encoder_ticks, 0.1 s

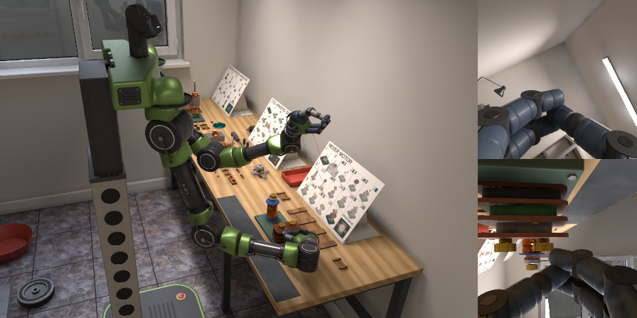R joints 35 14 77 78 -91 163, 508 -268 107, -13 93 -35, -98 -16 -8, 0, tips 0 2 141, 12 1 145, -12 2 145. L joints -40 42 78 142 -55 37, 549 -343 605, 23 -87 44, -55 25 79, 0, tips 0 0 143, 12 -2 145, -12 -2 145. Torso joints 610. Base. Camera -110 -1357 1074, 31 83 -47, 94 -34 3
2441,2202,2922,2930,1010,3904,0,0,2,141,12,1,145,-12,2,145,1588,2524,2930,3667,1427,2473,0,0,0,143,12,-2,145,-12,-2,145,610,0,0,2048

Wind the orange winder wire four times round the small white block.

2440,2172,2986,2878,932,3908,0,0,16,133,12,-14,137,-12,-13,137,1585,2517,2930,3670,1423,2465,0,0,-17,132,12,12,138,-12,12,138,610,0,0,2048
